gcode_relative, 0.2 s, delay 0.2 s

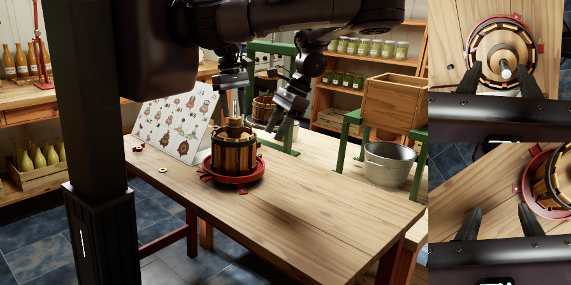R 312 -233 214, -37 23 -90, 53 85 0, 55. L 358 -48 224, -6 -24 -97, -97 25 -1, 53. Base. Camera -487 -757 564, 67 64 -38, 69 -73 1

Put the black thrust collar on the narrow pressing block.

T2 G91 G1 X48.4 Y30.1 Z-6.7 A3.0 B-1.1 C0.0 S58.0
